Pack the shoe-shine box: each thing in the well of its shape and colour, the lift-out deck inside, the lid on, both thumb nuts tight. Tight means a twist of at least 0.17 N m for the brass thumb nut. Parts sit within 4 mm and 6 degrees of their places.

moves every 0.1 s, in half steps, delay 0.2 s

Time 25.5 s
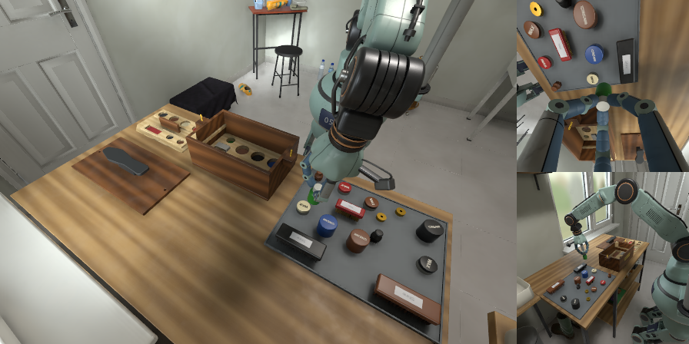C547 R529595333493598516404498473014t500484645i514508646m487507645e563496396

R439500588503514500500
R440500590503516500500
R440498590503516500500t500508496i489493494m509495495
R439498591503514500500t500509496i488492493m510494495
R440500590503514500500
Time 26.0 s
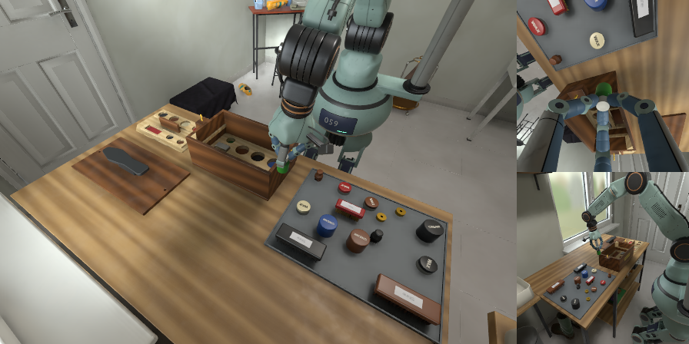C547 R513594357496598518401498487014t500484646i514508646m487507645e557488408

R441500587503516500500
R439498588504516502500
R440498590504514502500t500508496i490494494m508495496
R440500590503514500500t500509496i488493494m509494495
R441500587501514502500t500508496i490494494m508495496
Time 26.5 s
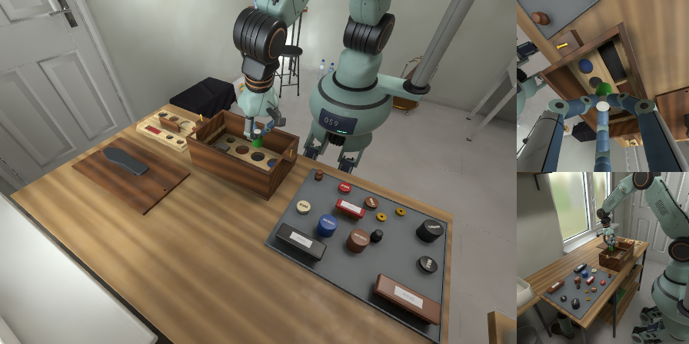C547 R497594382499598521400499501015t500484646i514507646m487507646e551484418

R439500588504516502500t500507497i491494496m507496497
R442506588504516502500
R442516586504514502500t500508497i490493495m508495496
R450536576504512502500t500509495i488492493m510494494
R462556554501508502500t500508496i490493494m509495495
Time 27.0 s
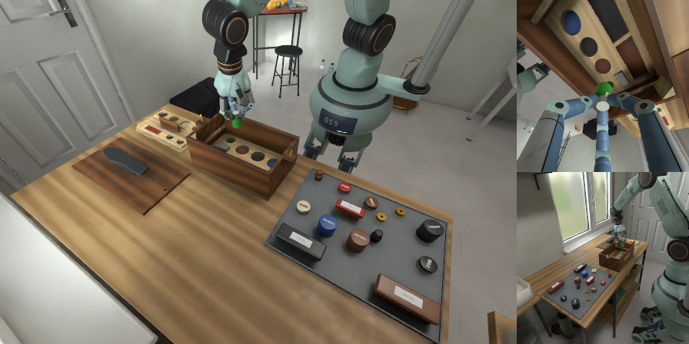C547 R481596406501597523401498515015t500484646i514508646m487507646e543485426

R477572534501506502500t500509495i489492493m510494495
R489582518t500510496i488492493m510494495
R497574505
R498556501
R500534500
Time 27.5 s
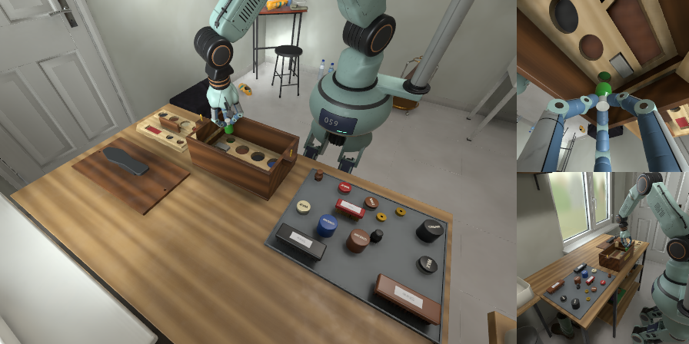C547 R475614415502597524402498520014t500484646i514507646m487507646e532494425

R500516500t500508496i490493494m508495496
Rt500507497i492494496m506497497
hold
hold
Rm506496497
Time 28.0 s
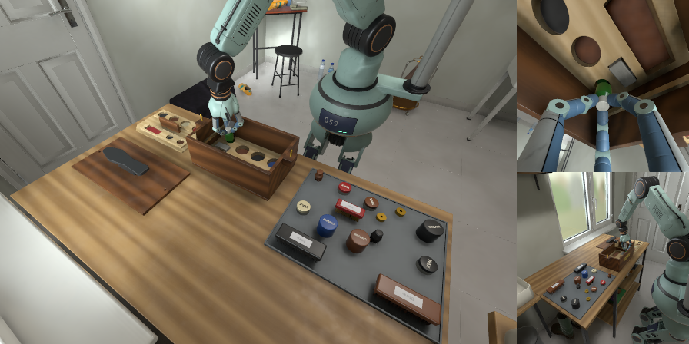C547 R475619415502597524402497520015t500484646i514507646m487507646e530496424

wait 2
R503502500
R504506502496500501500
R505508503
R504508502
R503510500498500501500
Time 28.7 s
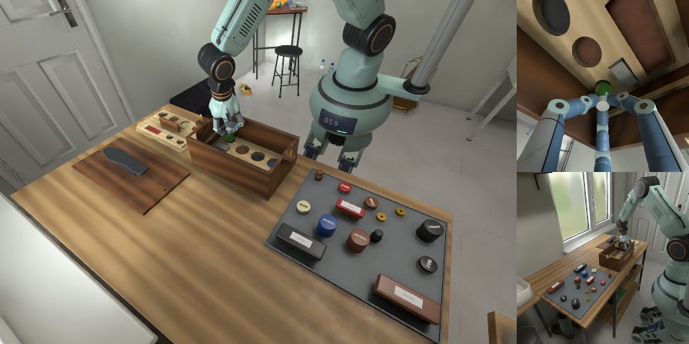C547 R476620415501598522402497520015t500484646i514507646m487507646e530496424

R500512500
R500510500
R500510500
R500510500
R500512500
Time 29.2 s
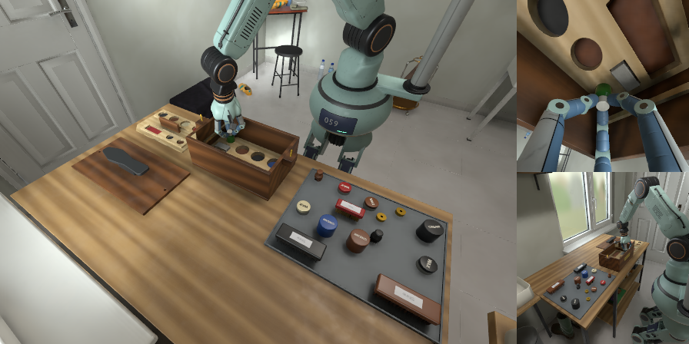C547 R476623415501598521402496520015t500484646i514507646m487507646e529497424

R500508500
hold
hold
Rt500495500i503502500m497502500
Rt500496499
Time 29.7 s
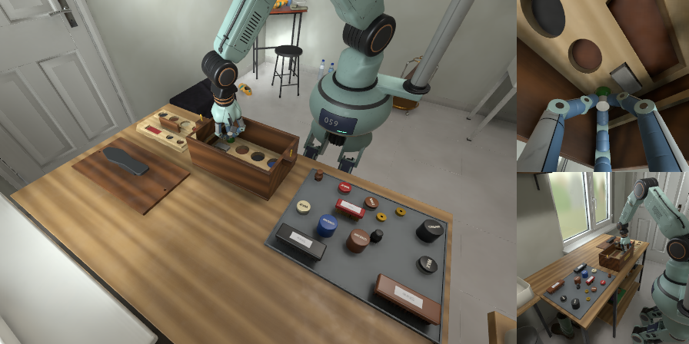C547 R476625415501598521402496520015t500484646i514507646m487507646e529498423

Rt500496499
Rt500496500i503502500m497502500
Rt500498501i503502500
Ri502501500
hold
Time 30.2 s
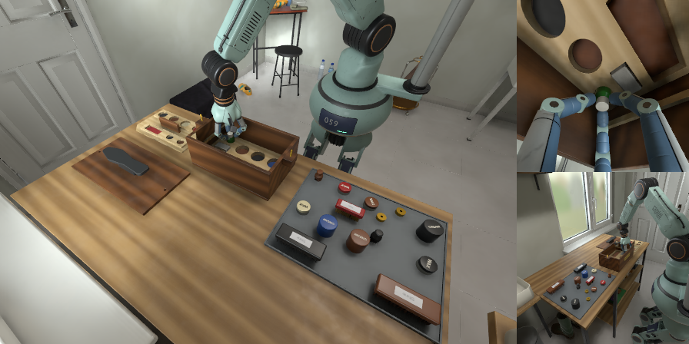C547 R476625415501598521402496520025t500478646i518510646m483510646e529498424

Rm499500500
hold
Rm498500500
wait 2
R500478500
R500452500499502498500m500499501
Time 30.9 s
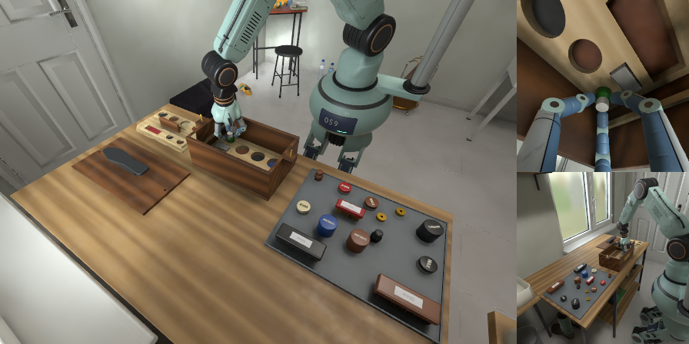C547 R476625415501598521402496520027t500478646i519510646m482510646e529498423

R505428496
R511414488500506500500m501500500
R525416468501512502500t500499500i501501500
R539430447501518502500m501501500
R551456431500524500500
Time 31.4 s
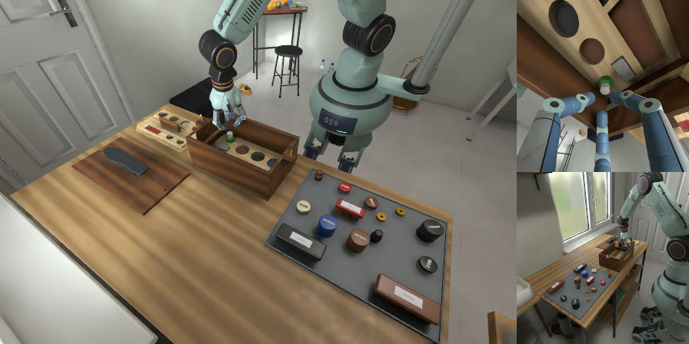C547 R478608413501598521403496523027t500478646i519510646m481510646e538488426

R559480422500528500500
R563496418502528499500
R563500418502528499500
R565502419500528500500
R563500418501528502500
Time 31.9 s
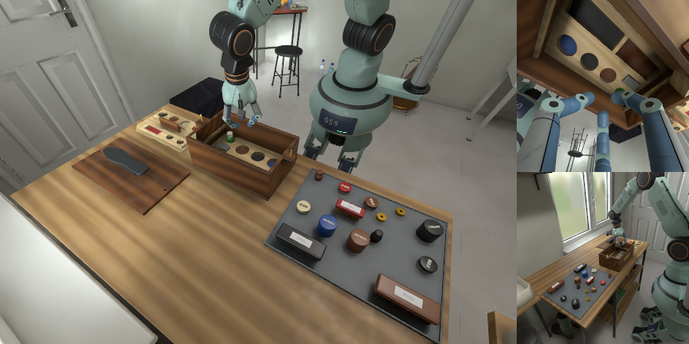C547 R493600393506598521411495545028t500477646i520511646m482511647e546486420

R565500416501530502500
R563502418500530500500
R563502418502528499500
R563502418503528500500
R563502418503530500500
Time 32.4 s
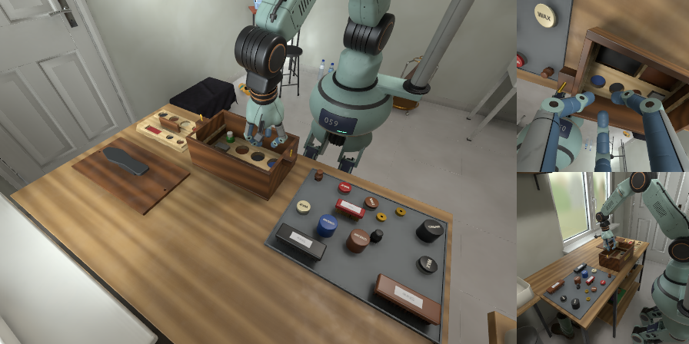C547 R510600371510597520426493567028t500477646i520511646m482511647e552489410

R565500416503530500500
R563502418503528500500
R565502416501528502500
R563504418503528500500
R560508420503528500500
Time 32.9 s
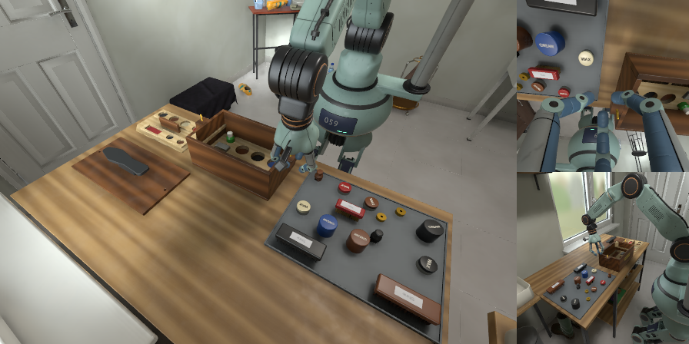C547 R528600348515597521447490584028t500477646i520511646m482511647e557496399

R557524426503526500500
R548544437503522500500
R535562456502516499500
R520570474500508500500
R509560489
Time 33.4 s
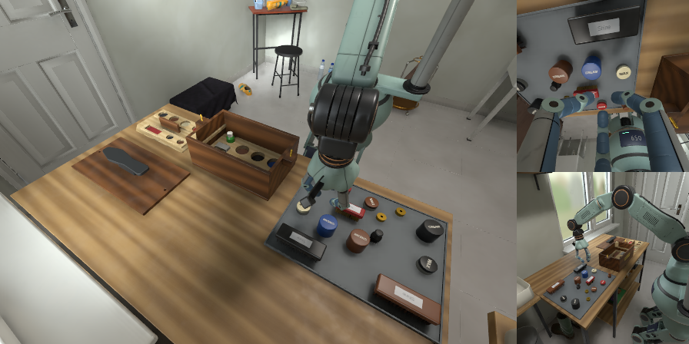C547 R543607329519596521468486594028t500477646i520511646m482511647e560509387

R502544496497502500500
R500524500
hold
hold
R500500500
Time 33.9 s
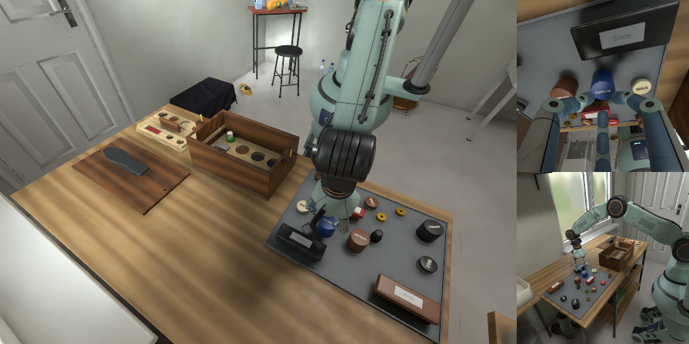C547 R545619326519596520471487595028t500477646i520511646m482511647e560515384

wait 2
R501514502t500488500i510506500m488507500
R504528502501498502500t500485500i513508500m485508500
R503526500
R500516500
R498512501i502501500
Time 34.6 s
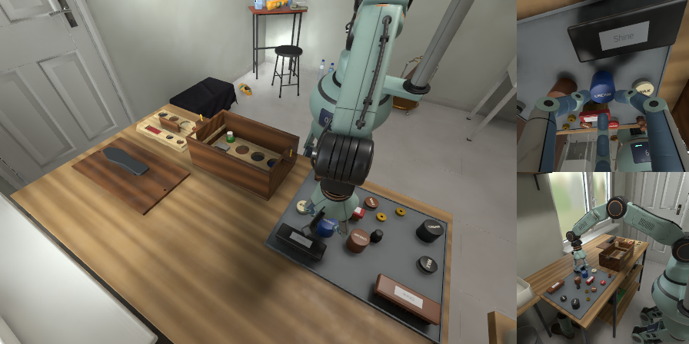C547 R545623327519596520470486594051t500465646i529517646m472516647e560517383

R501514502
R501514502
R500512500
R500512500
R500512500
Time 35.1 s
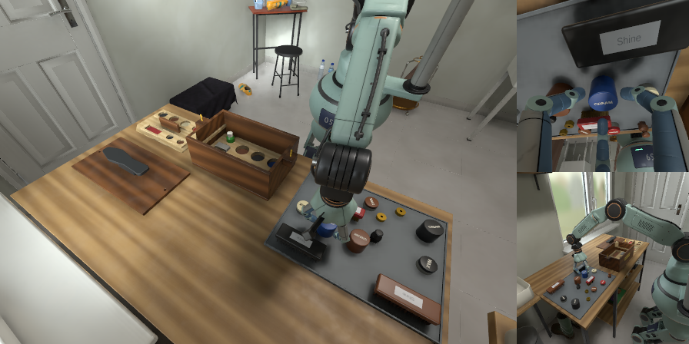C547 R545627327519596520470486594059t500462646i532519646m467519647e560519382

R500512500
R500510500
R500506500
hold
hold
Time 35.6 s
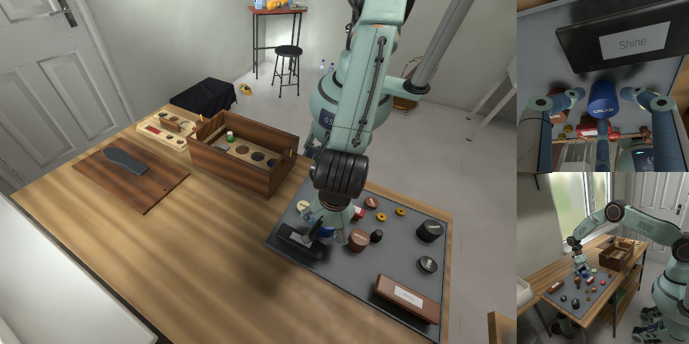C547 R545630327519596520470486594059t500462646i532519646m467519647e559520381

Rt500505500i495497500m505497500
Rt500501500i499499500m502499500
Rt500505499i493496498m508496498
Rt500504500i496498500m504498500
Rm504498500
Rt500503501i498499501m503499501
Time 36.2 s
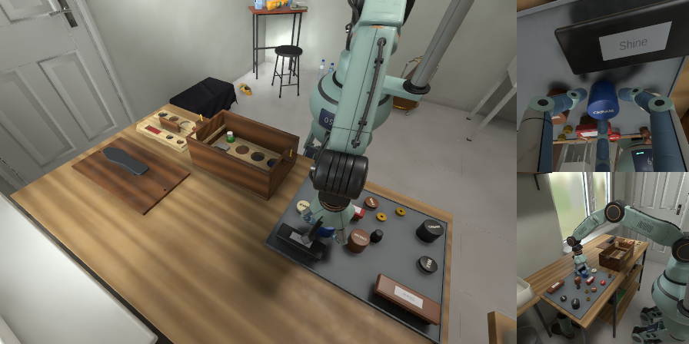C547 R545630327519596520470486594049t500466646i528516646m472516646e559520381

Rt500504500i501500500m503498500
Rt500502499i498498499
Rt500506498i491495497m509495497
Rt500511496i484491494m514492494
Rt500512496i484491494m516491493
hold
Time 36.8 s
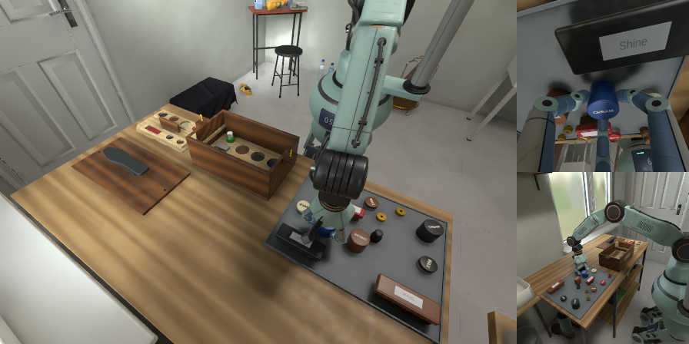C547 R545630327519596520470486594041t500471646i525515646m476514646e559520381

hold
R500476500m514492494
R500448500
R498420501
R497404505
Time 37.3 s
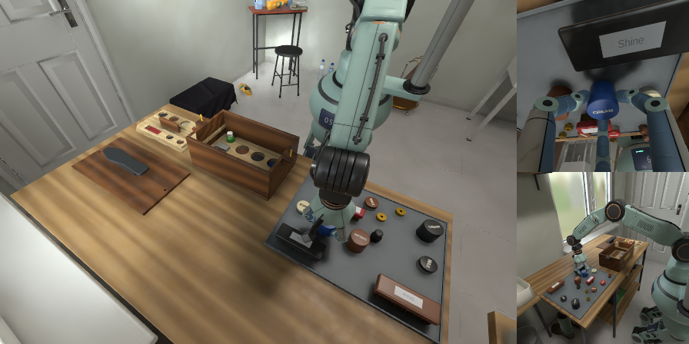C547 R545624327518596520470486594041t500471646i525514646m476514646e560517383

R489396518502504499500
R481400536502506499500
R468418557500508500500
R460442575500512500500
R453458589501514502500
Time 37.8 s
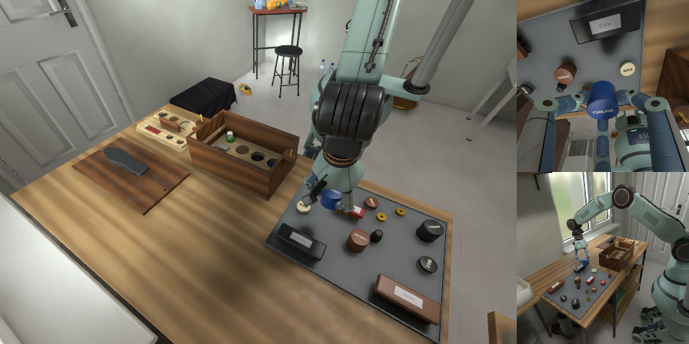C547 R541600334519596519474487596041t500471646i525514646m476514646e560500393

R450472592501514502500
R448476596502516499500
R448478596502516499500
R448478596501514502500
R448480596501514502500
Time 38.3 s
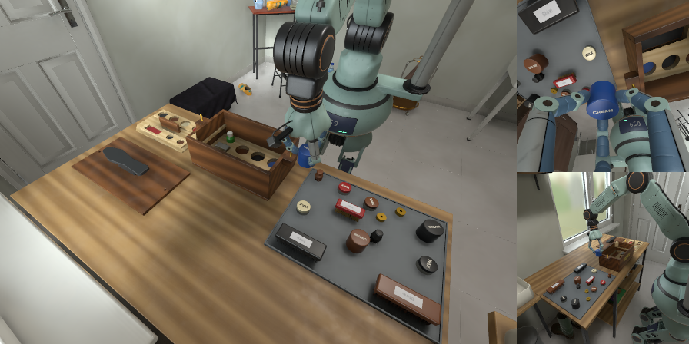C547 R528591359522596515488487598041t500471646i525514646m476514646e557486410

R450492595501514502500
R452510590502514499500
R463540570502510499500
R474566547501506502500
R487580522501504502500
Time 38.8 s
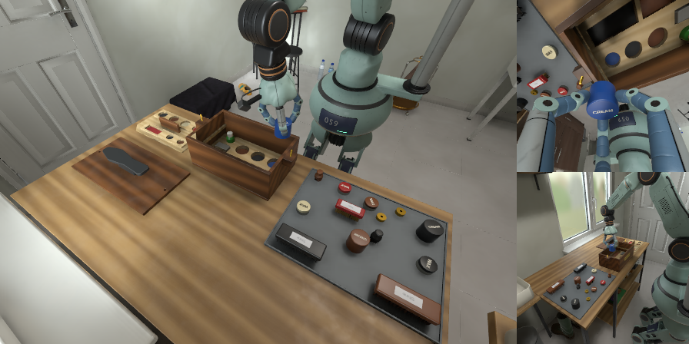C547 R516593383524596512500487599041t500471646i525514646m476514646e553481421

R495588507
R498588501
R500584500
R501566502
R500546500
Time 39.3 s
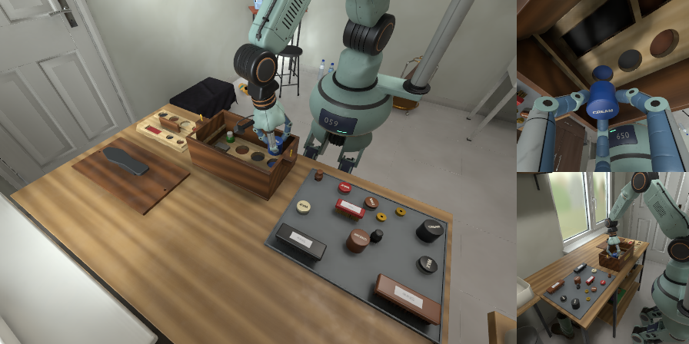C547 R514616386524596513502486599041t500471646i525514646m476514646e544491415

R500526500
hold
hold
hold
R500500500
hold
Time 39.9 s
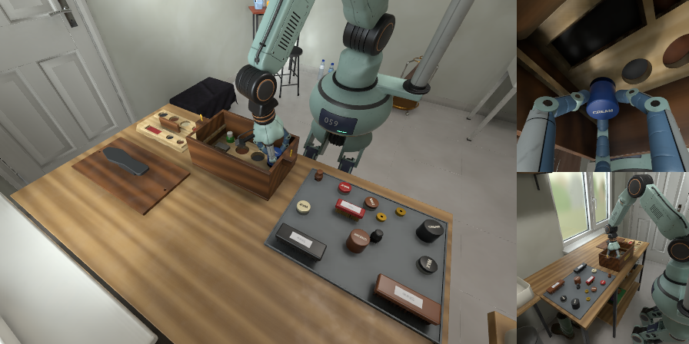C547 R514622386523596513502486599041t500471646i525514646m476514646e542494412

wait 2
R500500500
R501504502498500501500
R503508500
R503510500
R501510502
R500510500
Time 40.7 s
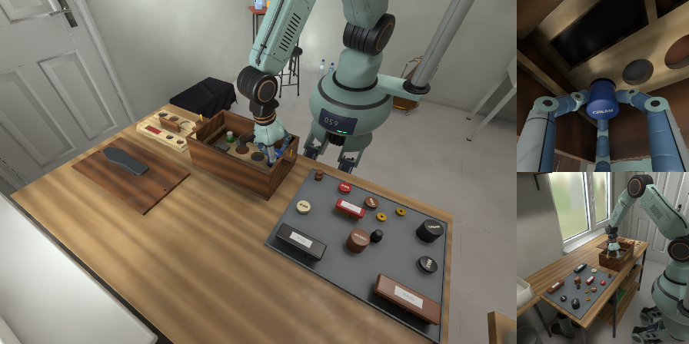C547 R514624386523597512502487599041t500471646i525514646m476514646e541495412

R500510500
R500510500
R500508500
R500508500
R500508500
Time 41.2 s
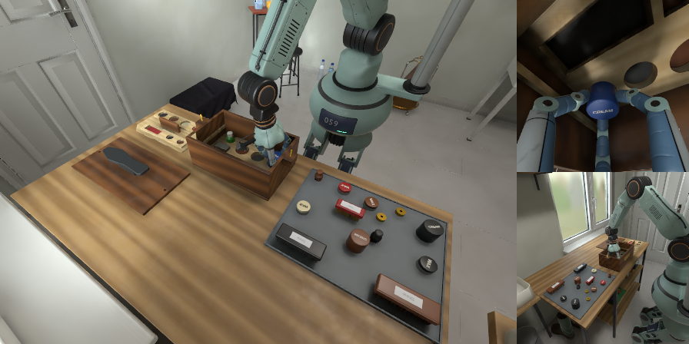C547 R514627386523597512502487599041t500471646i525514646m476514646e540496411

R500510500
hold
R500502500
hold
hold
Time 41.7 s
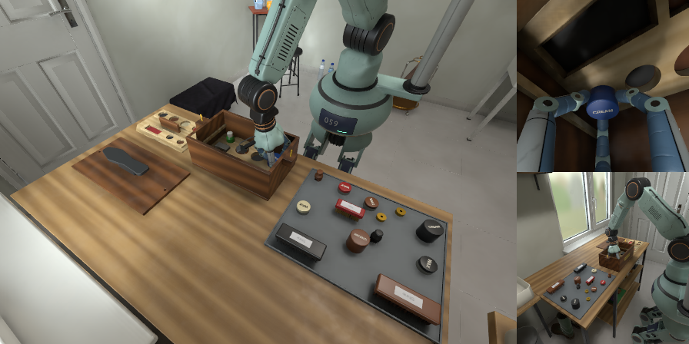C547 R514629386523597512502487599041t500471646i525514646m476514646e540497410

Rt500492500i504503500m495503500
R500500500i504502499m496502499
Rt500492500
Ri505503499m496503499
Rt500499500i505503501m494504501
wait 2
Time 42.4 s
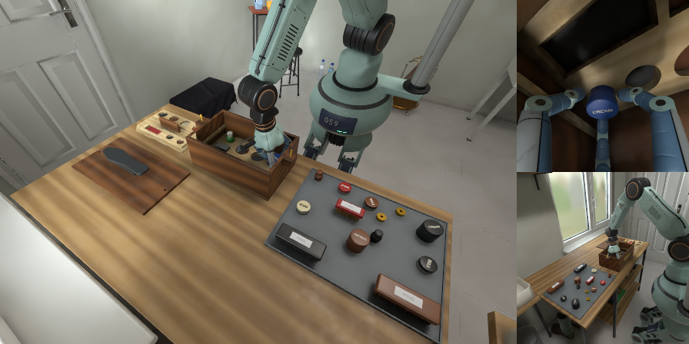C547 R514629386523597512502487599056t500462646i531518645m471517645e540497410

hold
Ri500500501m500500501
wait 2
R500478500
R500452500
R501424502t500500501
R501406502
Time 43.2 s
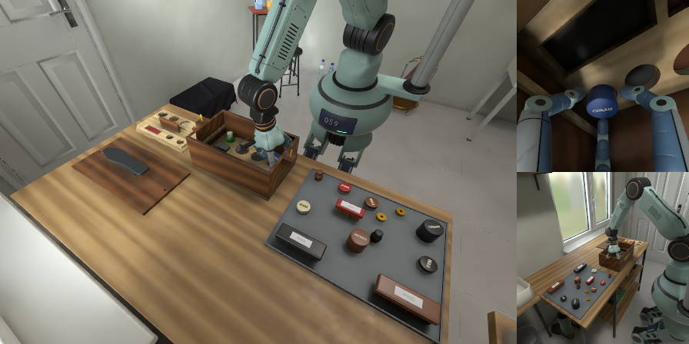C547 R514625386523597512502487599059t500462646i533519647m468519647e542494412

R506396498500498500500
R513400491500496500500
R537418475497488500500
R564444460494482502500
R578480450494478502500
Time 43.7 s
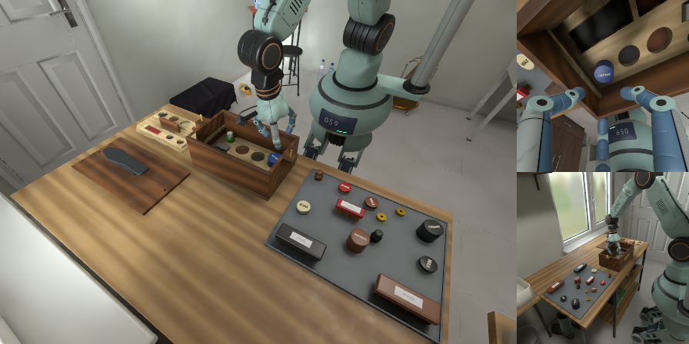C547 R517600385522597511500488599059t500462647i533519647m468519647e554481421

R587506445493474501500
R587522445491474502500
R587526445491474502500
R587526445491474502500
R587526445491474502500
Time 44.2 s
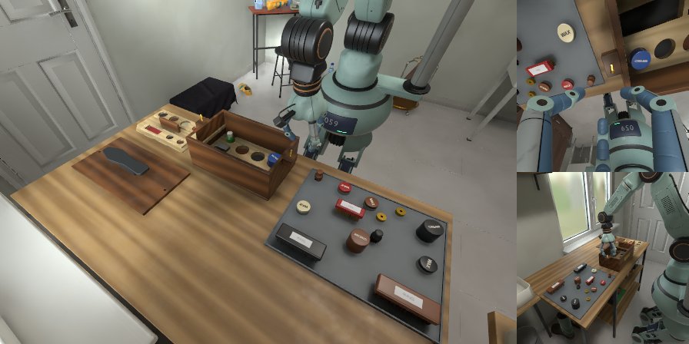C547 R539598371516598510478494597059t500462647i533519647m468519647e565478418

R589526443491474502500
R587526445491476502500
R587528445493476504500
R587526445493474504500
R589526443494474502500
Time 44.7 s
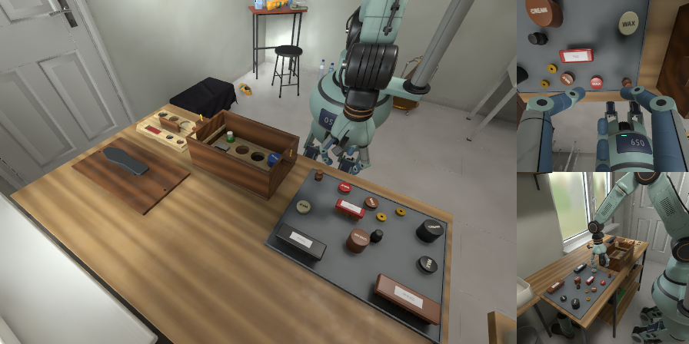C547 R562605356511599507455499589059t500462647i533519647m468519647e573481409

R587526442494474502500
R589528443493474504500
R586526446493474504500
R586526446495474504500
R587526445495474504500
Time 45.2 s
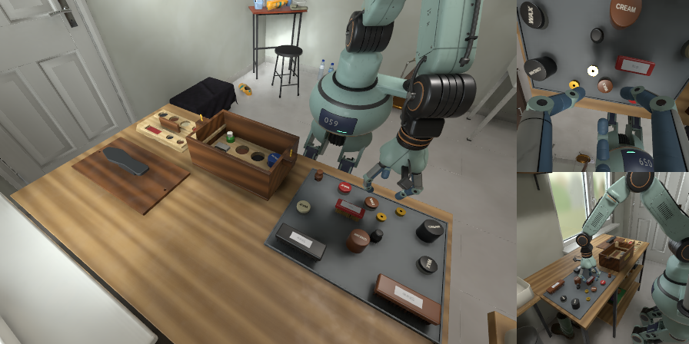C547 R586613340505600504434501575059t500462647i533519647m468519647e584489397

R586526446495474504500
R577522451495476504500
R561518463495482504500
R537512475496490501500
R518506487497494500500
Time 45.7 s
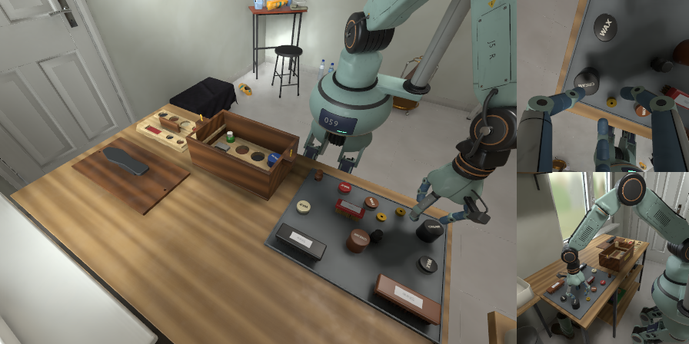C547 R608619326500600501418499558059t500462647i533519647m468519647e596499388

R507502496
hold
R500500500
hold
hold
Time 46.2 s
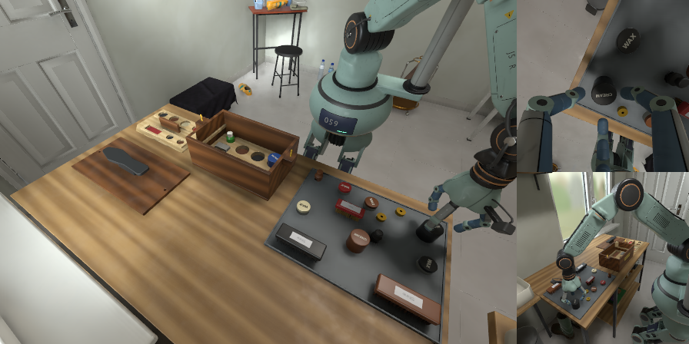C547 R612620323500600500416500555059t500462647i533519647m468519647e598500387

hold
R499516498t500501500i499500500
R496530495
R497534497
R499528498
R500516500
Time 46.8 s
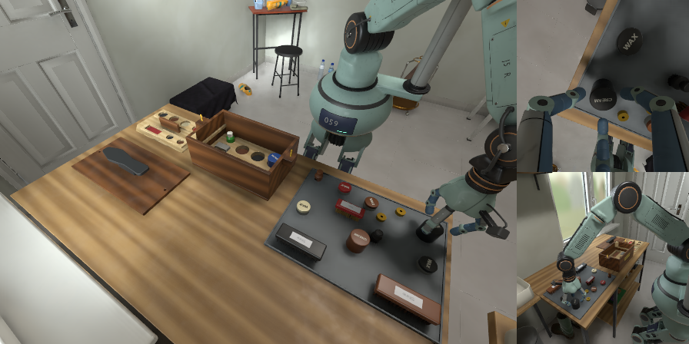C547 R611625323500600500416500555058t500463647i532519647m468519647e598503385

hold
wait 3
Rt500506500i491495500m509494500
hold
Rt500506500i495497500m505497500
Rt500506500i497498500m504498500
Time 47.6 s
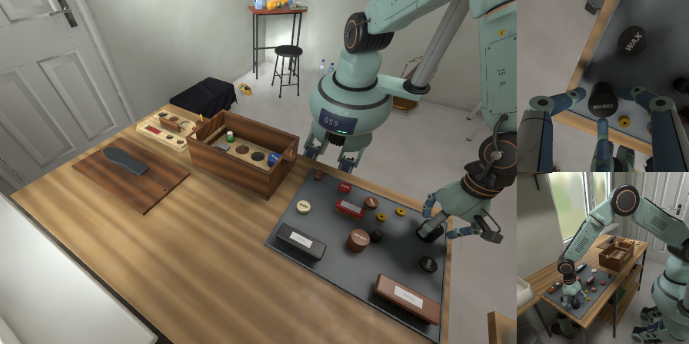C547 R611627323500600500416500555050t500466647i528516647m471516647e598504384

Rt500503499i495497498m505498498
Rt500507497i489494496m511494496
Rt500511495i484491492m516491492
Rm516491493
R500500500t500511496i484491493m516491493
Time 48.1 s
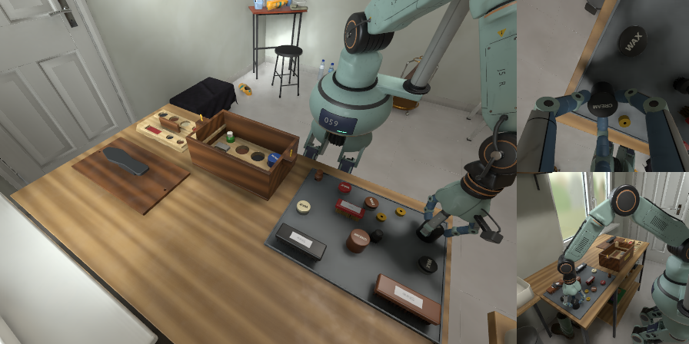C547 R611628323500600500416500555039t500472646i524514646m476513646e598504384

hold
hold
R498476501
R495450504
R485426510500498500500
R469416519502496499500
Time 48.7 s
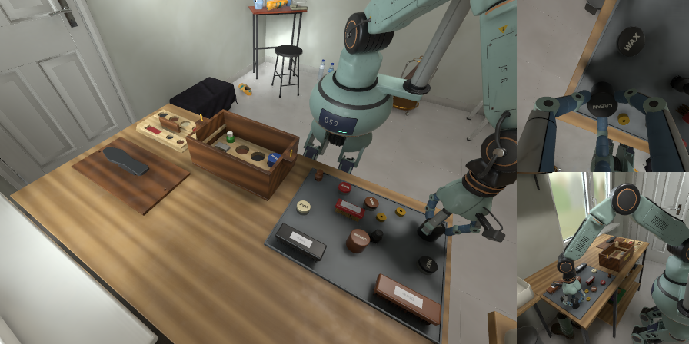C547 R611623323500600500416500555039t500472646i524513646m476513646e597501386

R447424533502492499500
R429442544500490500500
R419460553500490500500
R413472555501488502500
R410478558501486502500
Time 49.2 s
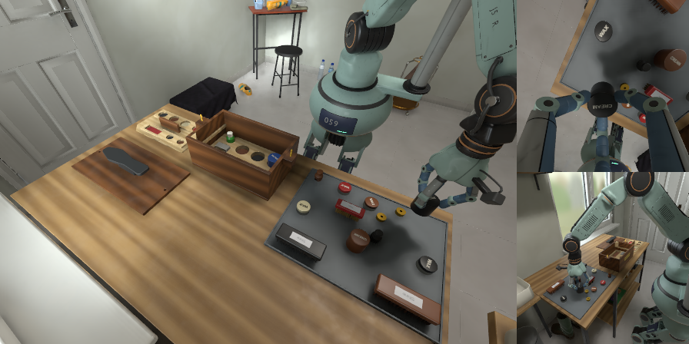C547 R596605333500600499413501549039t500472646i524513646m476513646e589487399

R411480557503488500500
R411480557503488500500
R413480555501488502500
R411478557500488500500
R413478558500488500500
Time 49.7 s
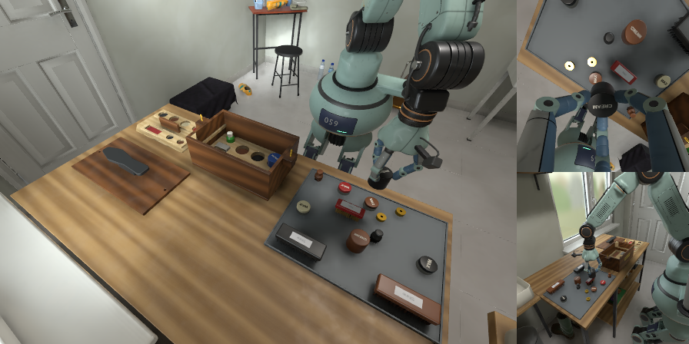C547 R572600348500600500408501538039t500472646i524513646m476513646e579478412

R411478559501486502500
R411480557501486502500
R411480557501488502500
R413480555501488502500
R411480557501488502500
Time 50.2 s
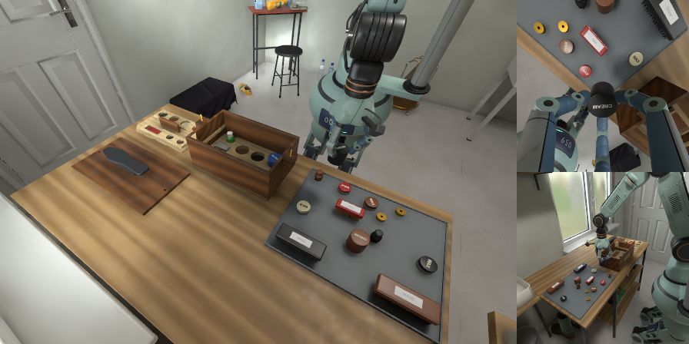C547 R548594364501600499404501527039t500472646i524513646m476513646e573473424

R411478557501488502500
R411478557501488502500
R411478557501488502500
R411480557501488502500
R413484555501488502500
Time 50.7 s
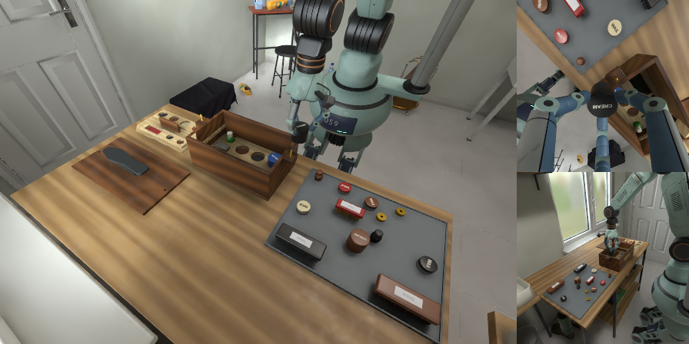C547 R524588380501600499401501515039t500472646i524513646m476513646e568471431

R413500552501488502500
R419520550501488502500
R439546537501492502500
R464570523501496502500
R484582509501498502500
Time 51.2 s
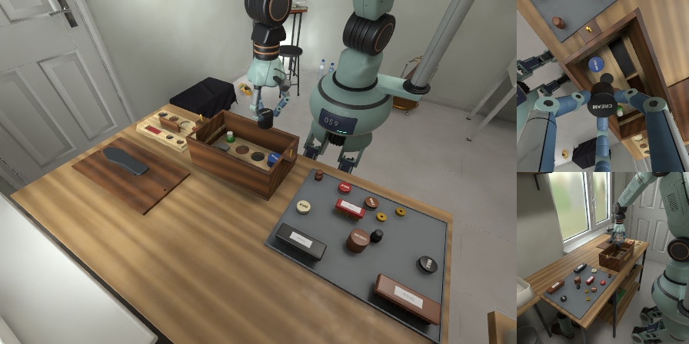C547 R503591394501600499400501505039t500472646i524513646m476513646e559474432

R494586502
R501584502
R503582500
R502564499
R500544500
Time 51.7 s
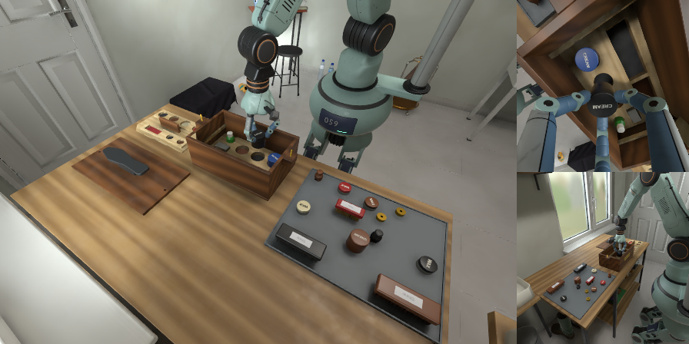C547 R501614395501600500400501504039t500472646i524513646m476513646e547484424

R501524502
hold
R500500500
hold
hold
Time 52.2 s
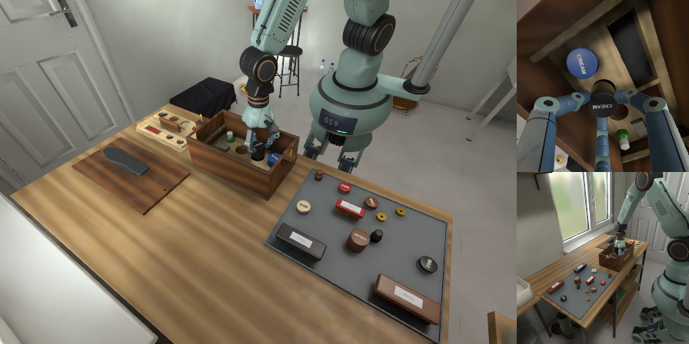C547 R501620395500600500400500504039t500472646i524513646m476513646e544487421

hold
R500502500500498500500
R499506498
R499510498501498502500
R499510498
R500510500
R500510500
